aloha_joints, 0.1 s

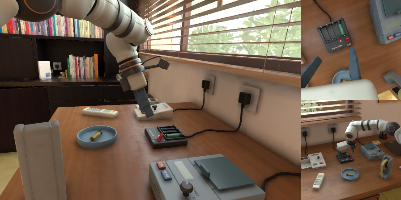R joints -48 142 50 -50 73 54, 475 -480 108, -8 -40 -91, -94 -27 21, 96. Torso joints 571. Camera -19 -530 283, 96 9 -27, 10 -99 4
[-0.837, 2.484, 0.872, -0.870, 1.275, 0.947, 1.00, 0.571]

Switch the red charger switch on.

[-0.781, 2.499, 0.875, -0.878, 1.334, 0.938, 1.00, 0.571]
